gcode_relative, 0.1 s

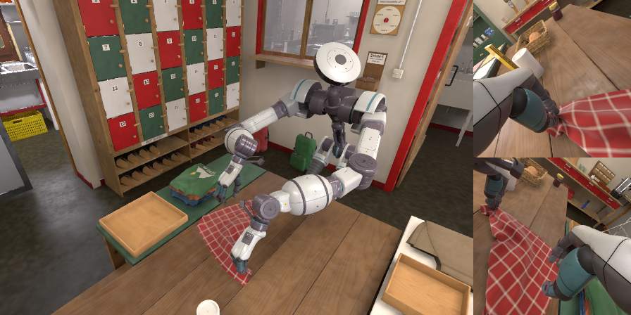R 873 -95 127, -2 -1 -100, 99 -11 -2, 43, tips 21 26 153, 30 90 154, 6 90 155. L 1064 152 47, -1 0 -100, -99 -14 1, 0, tips 20 -46 154, 29 -62 155, 6 -58 153. Base. Camera 1568 564 902, -64 -57 -51, -67 74 2

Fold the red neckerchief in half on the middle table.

T1 G91 G1 X16.0 Y-0.3 Z-2.9 A-0.2 B0.0 C-0.6 S43.8
T2 G91 G1 X-1.8 Y6.3 Z0.3 A0.1 B0.0 C-0.2 S0.0
